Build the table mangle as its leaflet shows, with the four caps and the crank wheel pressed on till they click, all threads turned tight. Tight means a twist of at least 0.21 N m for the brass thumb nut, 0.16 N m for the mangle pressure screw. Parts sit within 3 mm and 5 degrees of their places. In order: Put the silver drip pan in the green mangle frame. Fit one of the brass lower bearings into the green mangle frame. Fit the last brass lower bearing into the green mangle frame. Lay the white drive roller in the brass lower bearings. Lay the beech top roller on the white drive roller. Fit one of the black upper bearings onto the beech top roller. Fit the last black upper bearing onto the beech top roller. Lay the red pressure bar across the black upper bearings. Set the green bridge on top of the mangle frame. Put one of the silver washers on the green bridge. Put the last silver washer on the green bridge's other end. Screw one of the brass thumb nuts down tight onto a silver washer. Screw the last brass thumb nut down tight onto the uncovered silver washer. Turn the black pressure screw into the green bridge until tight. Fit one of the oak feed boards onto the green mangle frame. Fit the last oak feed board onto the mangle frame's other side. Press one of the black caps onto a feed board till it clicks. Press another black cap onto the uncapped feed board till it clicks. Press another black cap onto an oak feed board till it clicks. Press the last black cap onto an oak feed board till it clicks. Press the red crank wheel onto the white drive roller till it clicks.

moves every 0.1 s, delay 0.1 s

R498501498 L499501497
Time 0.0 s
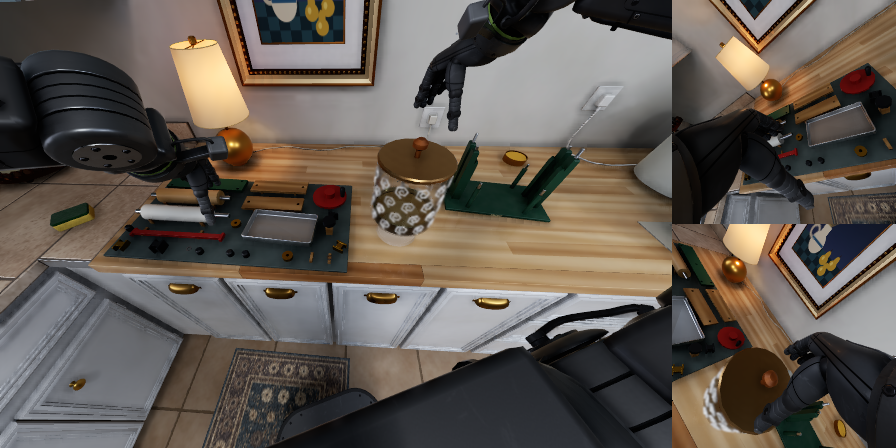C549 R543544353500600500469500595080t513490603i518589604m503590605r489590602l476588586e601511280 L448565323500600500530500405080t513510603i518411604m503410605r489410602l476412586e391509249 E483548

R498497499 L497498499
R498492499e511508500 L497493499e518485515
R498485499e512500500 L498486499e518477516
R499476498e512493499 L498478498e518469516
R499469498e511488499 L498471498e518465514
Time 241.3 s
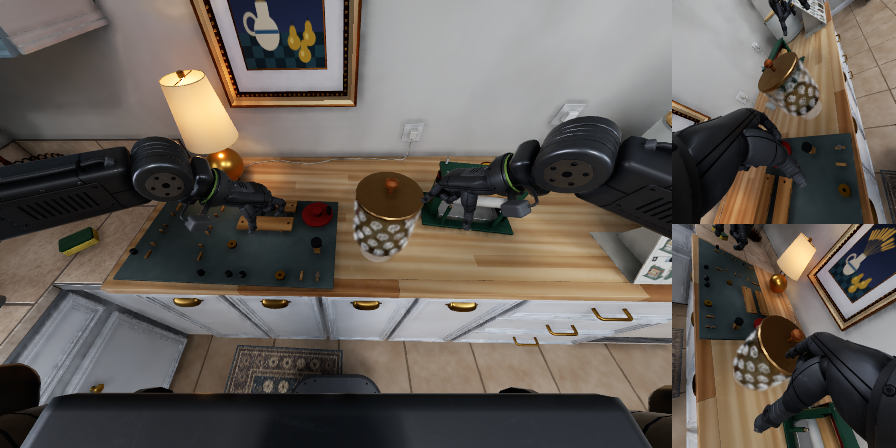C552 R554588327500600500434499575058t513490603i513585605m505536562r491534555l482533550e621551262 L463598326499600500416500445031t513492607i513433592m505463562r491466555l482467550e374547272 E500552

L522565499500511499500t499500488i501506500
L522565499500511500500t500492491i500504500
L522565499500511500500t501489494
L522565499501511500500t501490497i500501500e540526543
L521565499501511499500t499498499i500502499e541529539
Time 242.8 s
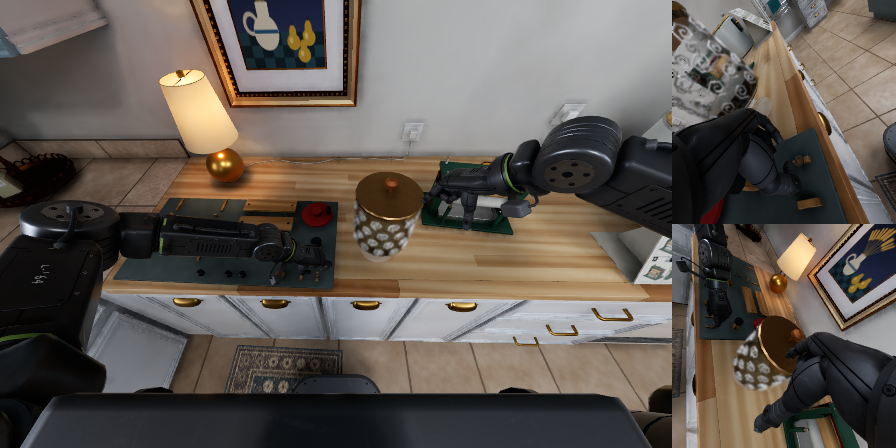C552 R554588327500600500434499575058t513490603i513585605m505536562r491534555l482533550e621551262 L484654326500600500403500476015t514481590i514441591m505464562r491467555l482467550e398571297 E500552

hold
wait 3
L498506501
L498511502
L498515503
L498516503
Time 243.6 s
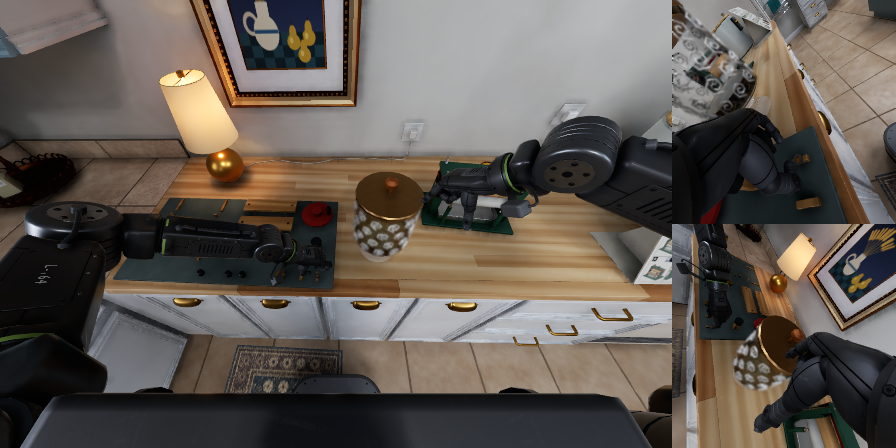C552 R554588327500600500434499575058t513490603i513585605m505536562r491534555l482533550e621551262 L484656326500600500403500476015t514480590i514441591m505463563r491466556l483467550e398572297 E500552

L498516503
L499516503
L499516503
L498515502
L498511502
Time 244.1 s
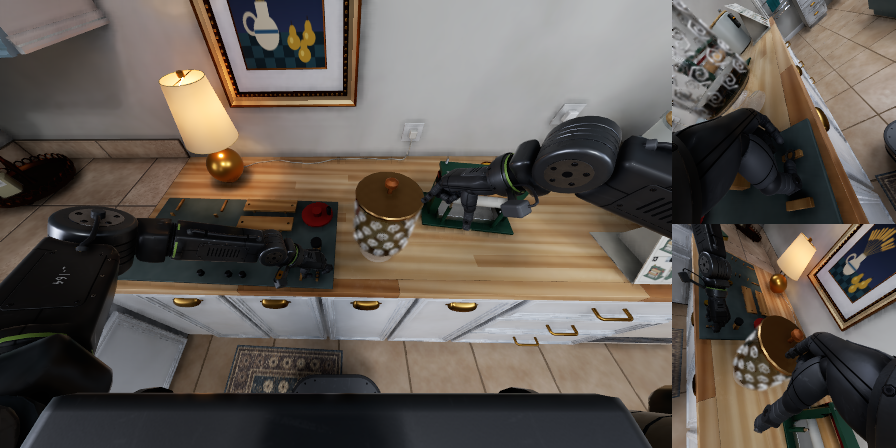C552 R554588327500600500434499575058t513490603i513585605m505536562r491534555l482533550e621551262 L484662327500600500403500476015t514480590i514441591m505463563r491466556l483467550e401575298 E500552

hold
hold
hold
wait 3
L496503502
L496503503
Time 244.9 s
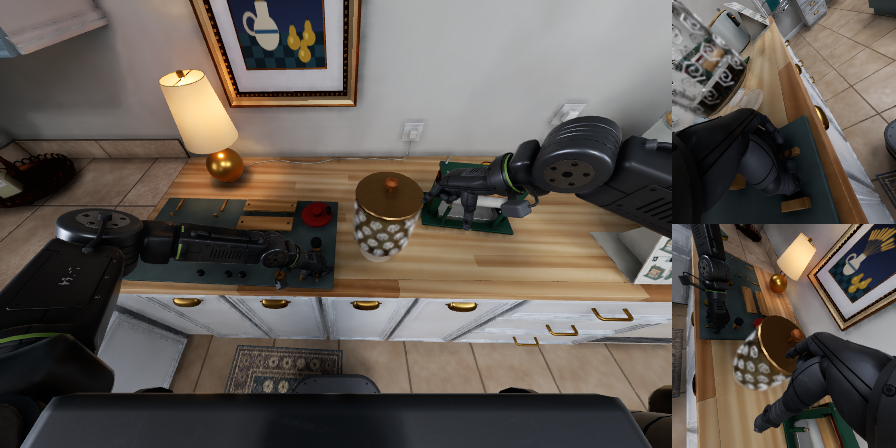C552 R554588327500600500434499575058t513490603i513585605m505536562r491534555l482533550e621551262 L484664327500600500403500476015t514480590i514441591m505463563r491466556l483467550e402577298 E500552

hold
hold
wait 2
Lt500495500i500505500
hold
Li500505500
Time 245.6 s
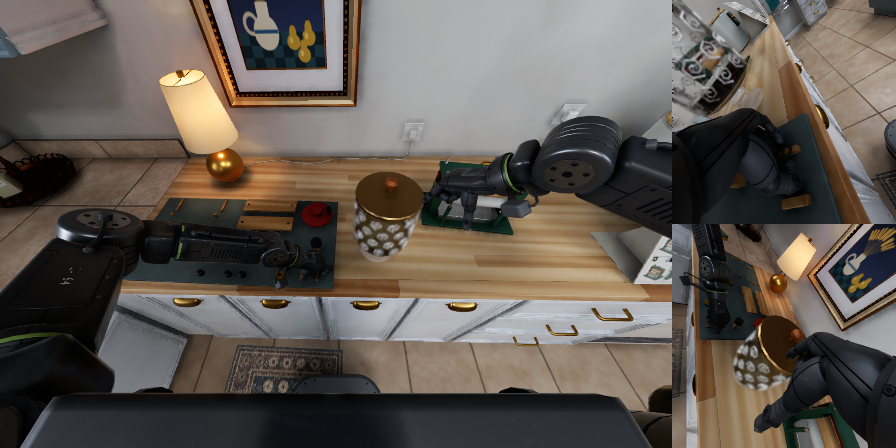C552 R554588327500600500434499575058t513490603i513585605m505536562r491534555l482533550e621551262 L484664327500600500403500476014t515480590i514442591m505463563r491466556l483467550e402577298 E500552

Li501505500
Lt500499500i501505500
Lt500498500i501505500
Lt500497500i500505500
Lt500499500i500501500
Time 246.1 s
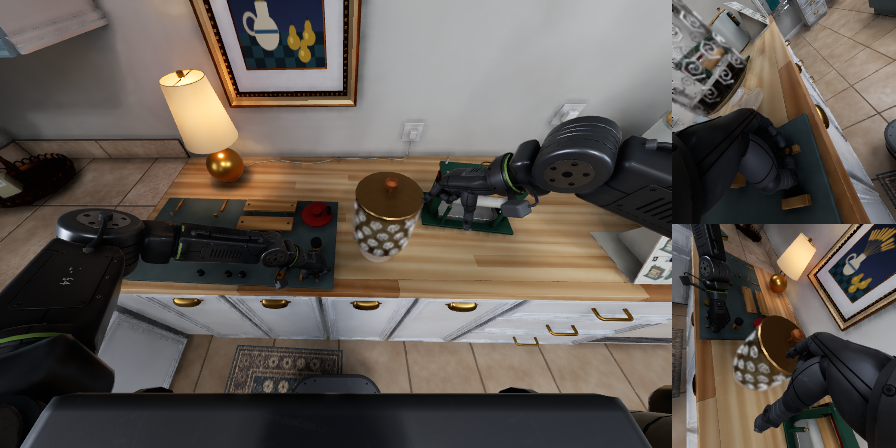C552 R554588327500600500434499575058t513490603i513585605m505536562r491534555l482533550e621551262 L484664327500600500403500476006t515475591i515449592m505463563r491466556l483467550e402577298 E500552

Lt500499499i500502499m500500499r500500499l500500499
Lt500497498i501504497m500500497r500500497l500500498
hold
Lt501496498i501505498m500500497l500500498
Lt501496499m500500497r500500498l500500498
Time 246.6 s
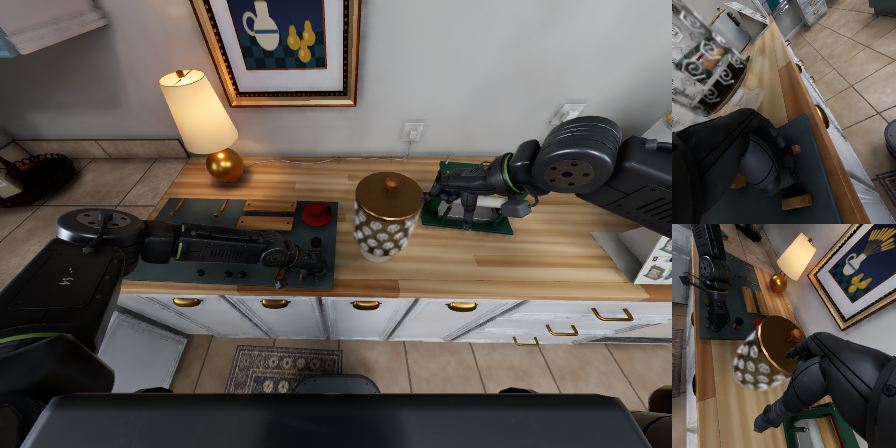C552 R554588327500600500434499575058t513490603i513585605m505536562r491534555l482533550e621551262 L484664327500600500403500476004t514474590i515451591m505463560r492466554l482467549e402577298 E500552

Lr500500498
Lt500498500m500500497r500500498l501500498
Li500505498r500500498l501499498
Lm500500497r500500498
Li501505498r500499498l500499498
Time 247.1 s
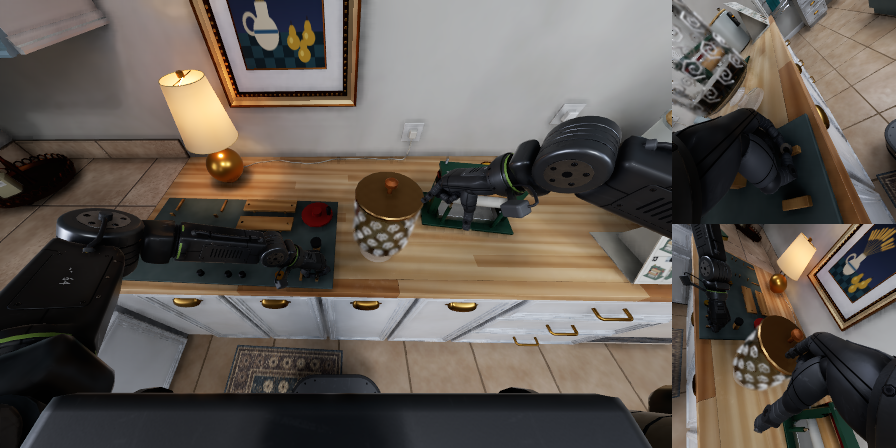C552 R554588327500600500434499575058t513490603i513585605m505536562r491534555l482533550e620551262 L484664327500600500403500476001t515471589i515452592m505463556r492467551l482467546e402577298 E500552

Lm500499498
R497500498500500500500 L497501501r500499499
Lr500499499
hold
Lr500499499
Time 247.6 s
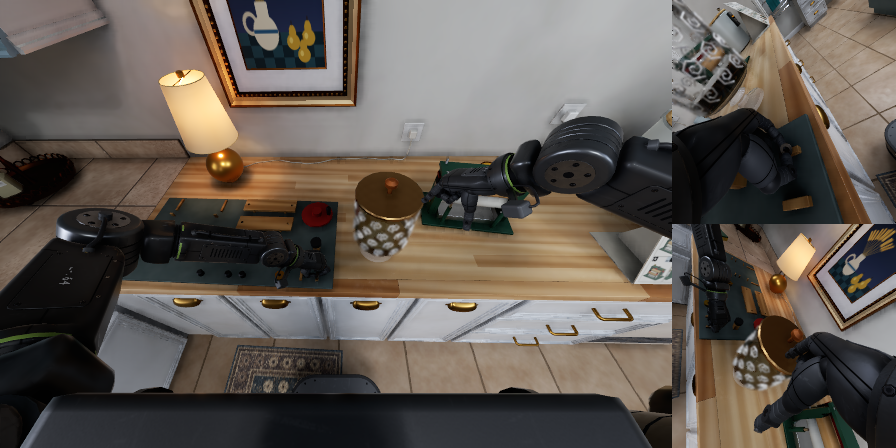C552 R554588326499600501434499576058t513490603i513585605m505536562r491534555l482533550e620551261 L484664327500600500403500476001t515471589i516452592m505462554r492465549l482466544e402577298 E500552

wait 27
Lt501499500i501505497
hold
hold
hold
hold
hold
hold
hold
hold
hold
hold
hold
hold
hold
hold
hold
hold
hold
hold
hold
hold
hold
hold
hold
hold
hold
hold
Li500502499
Lt500501500i500499500
hold
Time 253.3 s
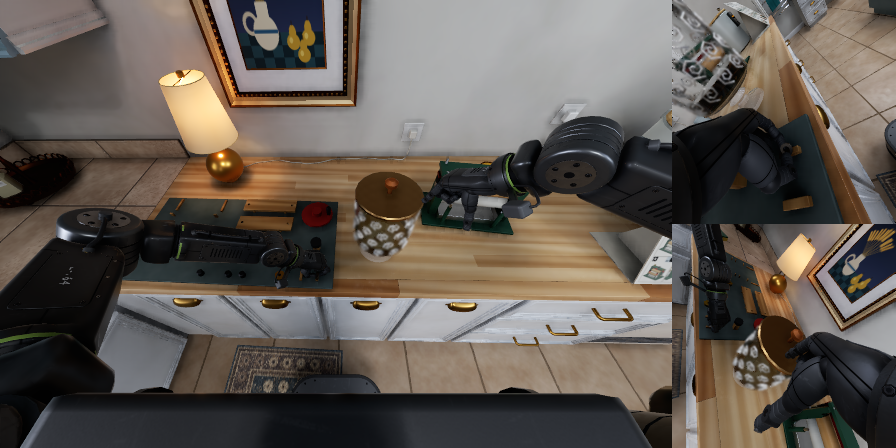C552 R554588326499600501434499576058t513490603i513585605m505536562r491534555l482533550e621551261 L484664327500600500403500476001t515471589i516452592m505462554r492464548l482466544e402577298 E500552

Lt500502500i500498500
Lt500503500i500498500
Lt500504500i500496500
Lt499509502i499490500m500501504r500500501l500501502
Lt499507502i498491500m500500505r500503503l501502503
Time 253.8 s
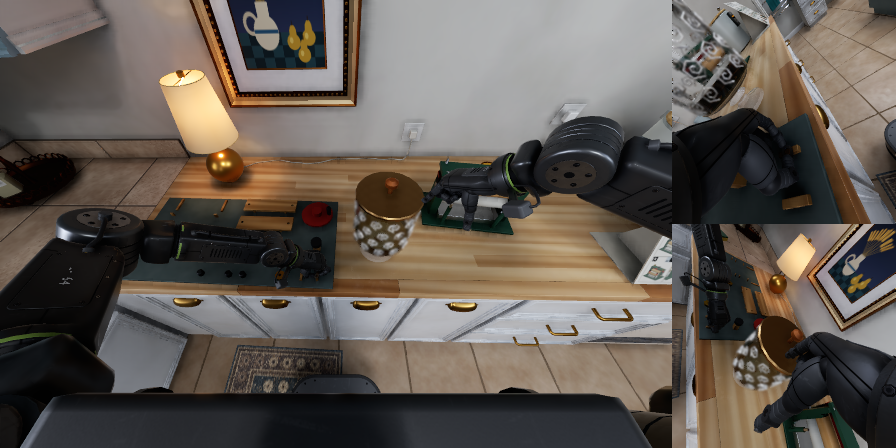C552 R554588326499600501434499576058t513490603i513585605m505536562r491534555l482533550e621551261 L484664327500600500403500476006t515474589i516448592m505462554r492464548l482466544e402577298 E500552

Lt499505501m500500505r500501505l500501504
Lm500500505r500501504
Lr500500503l500500502
hold
Lm500500501r500500502l500500501
Ll500500501
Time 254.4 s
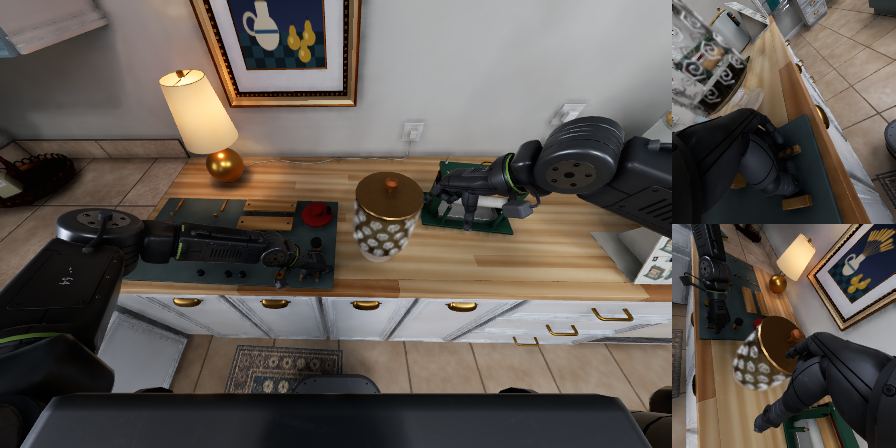C552 R554588326499600501434499576058t513490603i513585605m505536562r491534555l482533550e621551261 L484664327500600500403500476016t514481591i514440592m505463562r492466554l482467549e402577298 E500552

Ll500500501
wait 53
L498500499
L499500497
hold
hold
hold
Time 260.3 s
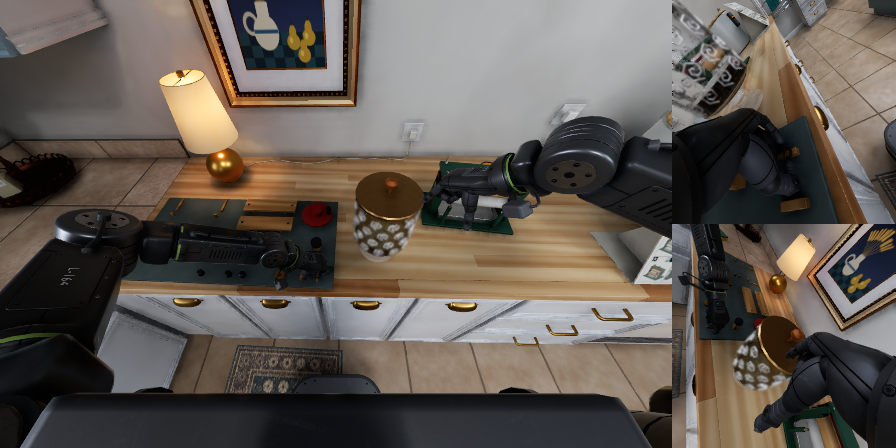C552 R554588326499600501434499576058t513490603i513585605m505536562r491534555l482533550e621551261 L484664327500600500403500476016t514481591i514440592m505463562r492466555l482467550e402577298 E500552

hold
Lt500499500i500502500
L498500501t501495500i501506500
hold
Li501506500
Li500506500
Lt500499500i500506500
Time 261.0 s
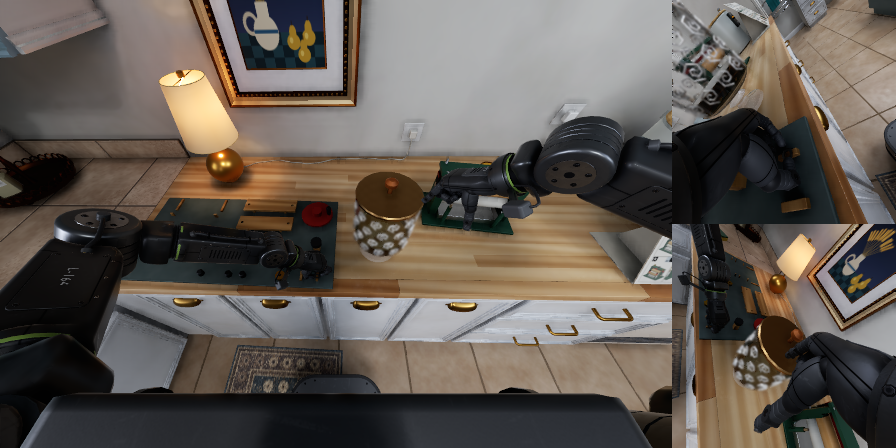C552 R554588326499600501434499576058t513490603i513585605m505536562r491534555l482533550e621551261 L484663327500600500403500476008t515476591i515447592m505463562r492466555l482467550e402577298 E500552

Lt500498500i501506500
Lt500497500i501506500
Lt500496499i501506499
Lt500498498i500503498
Lt501496497i501504496m500500497r500500498l500499498
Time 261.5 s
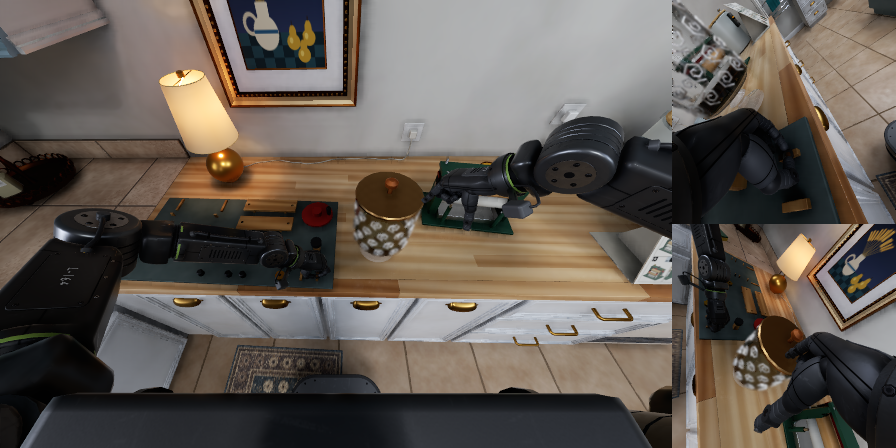C552 R554588326499600501434499576058t513490603i513585605m505536562r491534555l482533550e621551261 L484663327500600500403500476004t514475592i516453593m505463562r492466555l482467550e402577298 E500552

Ll501500498
Lr500500497l501500498
Lt500496498m500500497l501500498
R497501499
Lm500500497r500500498l500500498
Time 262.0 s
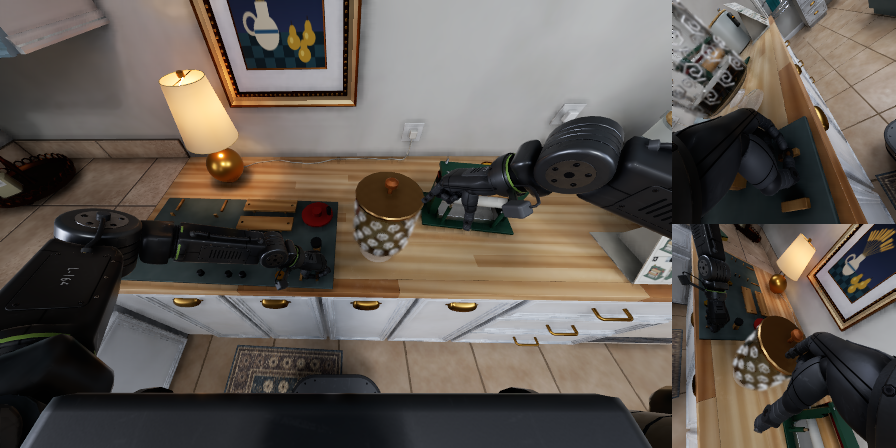C552 R554588326499600501434499576058t513490603i513585605m505536562r491534555l482533550e621551261 L484663327500600500403500476004t515475591i516452592m505463558r492466552l483467547e402577298 E500552

hold
Lm500500498r500500498l500500498
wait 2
Lm500499499r499499499l500499499
hold
L498499500
L498497500
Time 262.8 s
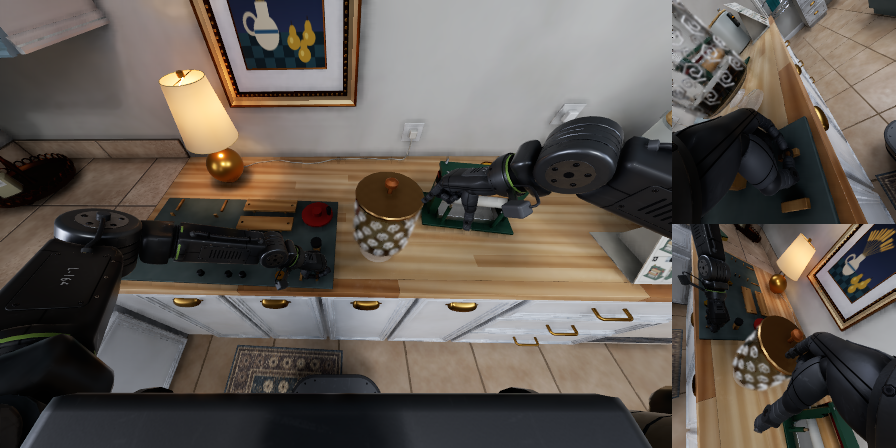C552 R554588327499600501434499576058t513490603i513585605m505536562r491534555l482533550e621551261 L484663327500600500403500476005t515475591i516452592m505462554r491466549l482466544e402577298 E500552

L498495500t500497498i500504498r500499500
L497494501m500501501
L497495501l500500501
L497497501
hold
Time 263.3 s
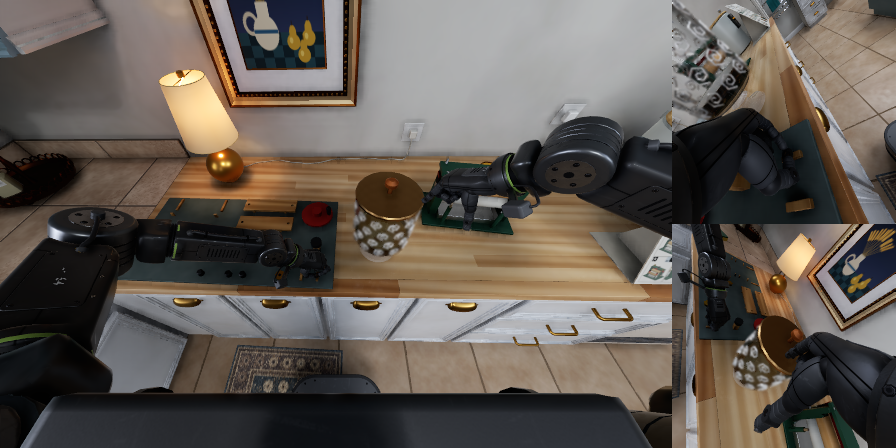C552 R554588327499600501434499576058t513490603i513585605m505536562r491534555l482533550e621551261 L484661327500600500403500476005t515475591i515452592m505463555r491465549l482466544e401576298 E500552

hold
hold
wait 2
R483501499t500509501i500496500 L497495502
R467501499t500514501i500490500 L494488506
R450501500t500515501i500490500 L488483515500499500500
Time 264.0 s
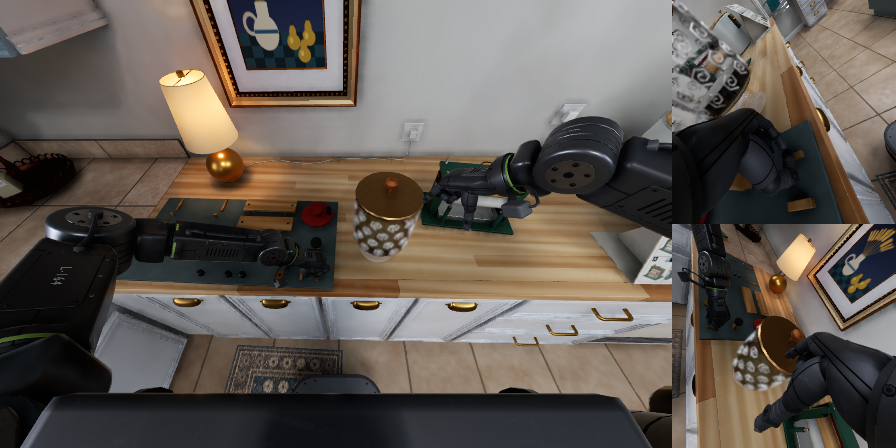C552 R553588327499600501435499576056t513492604i513584605m505536562r491534555l482533550e620551262 L484660327500600500403500476004t515475591i515452592m505463555r491465549l482466545e400575298 E500552

R439501500t500512500i500493499 L480481524500498500500
R432501500t500505500i500493499 L475480531500497500500
R430501499t500506500i500496500e476497539 L472479535499496499500
R429500499500500500500i500495500e472495539 L472478536500496499500
R430500498 L472477537500496499500
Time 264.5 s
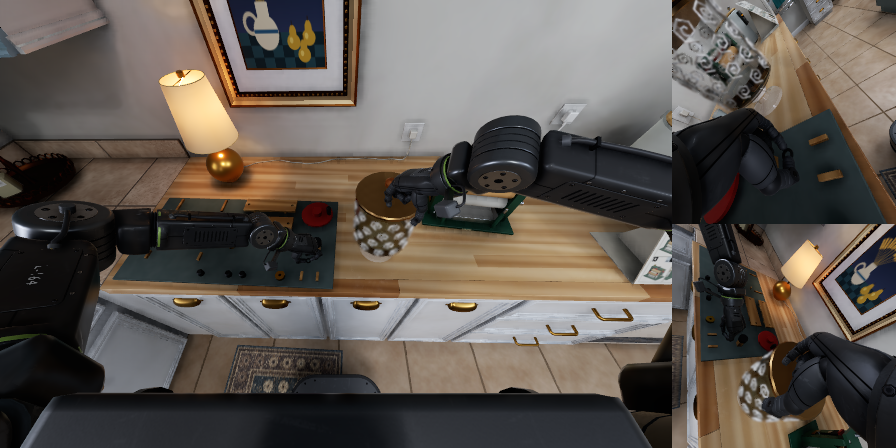C552 R530588327500600500435500576032t513508605i513570605m505536562r491534555l482533550e610550283 L477652336500600500404500472004t515475591i515452592m505463555r491465549l482466545e396570296 E500552

R430500499t500505500i500494500m500500498r500500498l501500498 L472478537500496500500
R431501499t500499500i500499500m500500501r501500500l501500500 L472478537500496500500
R431502499t500499500m500500501e460498528 L472478537500496500500e511489511
R432506499r500500501e459490523 L472478536500496500500
R436517500e464494518 L474480533500497500500
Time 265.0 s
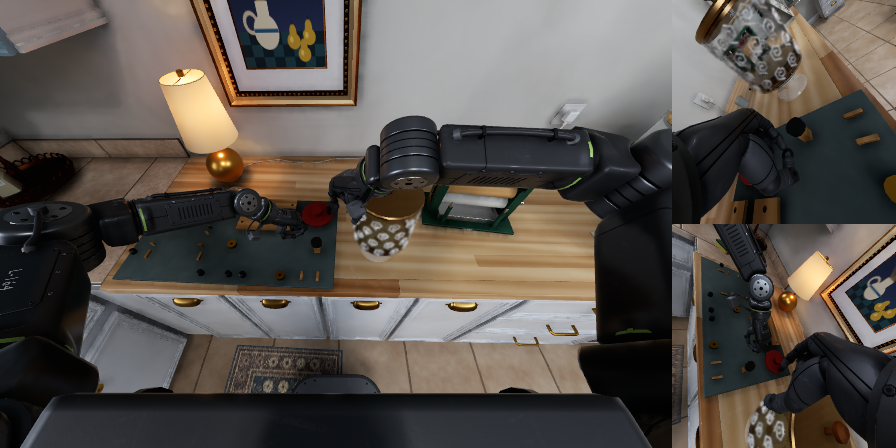C552 R502587326500600500435500576027t513511605i513566605m505536562r492534555l482533549e586547304 L466642351500600500406500467004t515475591i515452592m505463555r491465549l482466545e394569294 E500552

R443531500 L477483529500497500500
R454545500 L482486523
R463554500 L486490517500498500500
R469560500 L491495510
R471562500e490538501 L495498505
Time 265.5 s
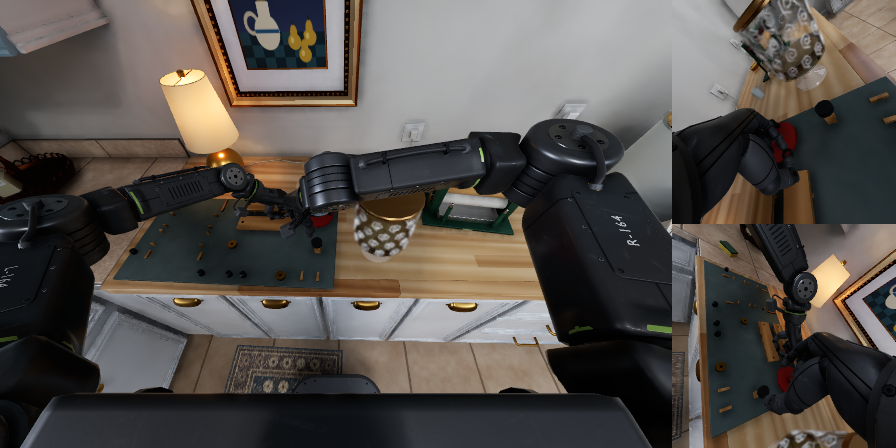C552 R480601326500600500435500576028t512511605i513567605m505536563r492534555l482533550e565551313 L458635363501600500407500463004t515475591i515452592m505463555r491465549l482466545e396567296 E500552

R471563499e491542498
R470563499e491544496
R471563500500501500500e490545493
R471564500e489543491
R473562500e489539490
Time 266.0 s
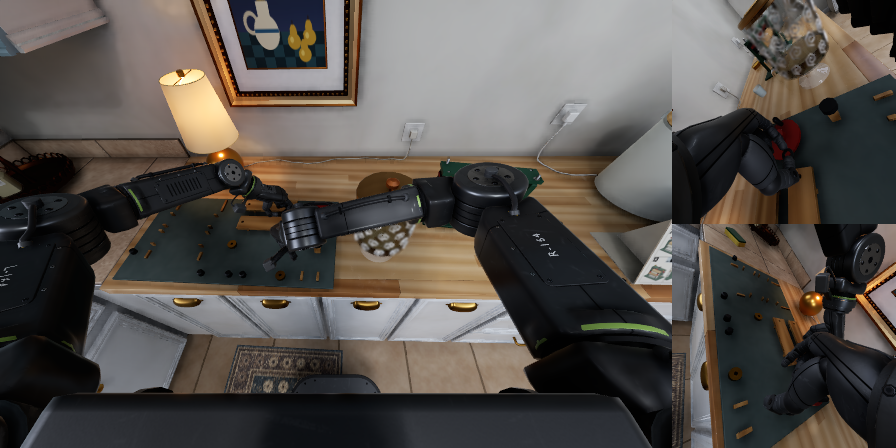C552 R467626326500600500435500576028t512511605i513567605m505536563r492534555l482533550e551568313 L457634364500600500407500462004t515475591i515452592m505463555r491465549l482466545e396567296 E500552

R474559500501500500500
R479549500
R484538500
R490524501
hold
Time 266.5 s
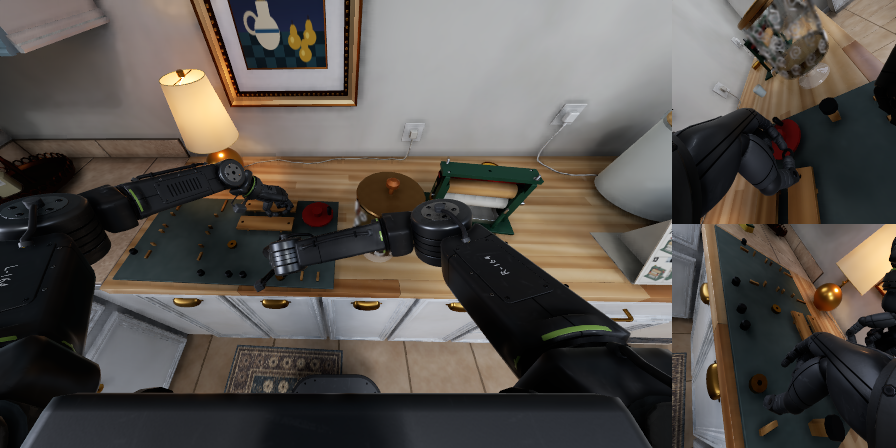C552 R457648325501600500435501576028t512511605i513567605m505536563r492534555l482533550e540583308 L457634364500600500407500462004t515475591i515452592m505463555r491465549l482466545e396567296 E500552

hold
hold
hold
hold
R499509500
